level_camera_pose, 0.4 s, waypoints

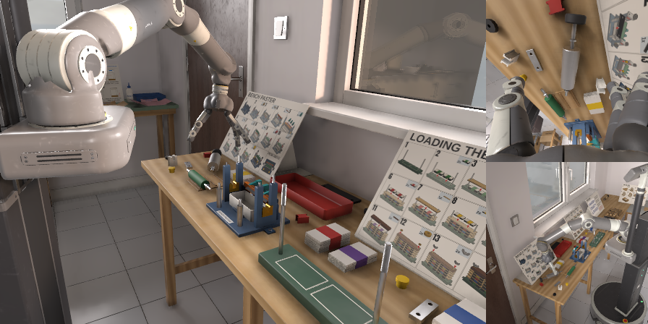R -103 351 1304, -10 98 -15, 99 10 3, 152, tips 0 -93 176, 30 124 158, 0 90 178, -30 124 157. Base. Camera 463, 0 32 95, 100 -2 0
R474588576490598485599510503152t500500500i500500500m500500500r500500500 B500500500

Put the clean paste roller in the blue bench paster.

R474587576502599487589504546152t500501500i500501499
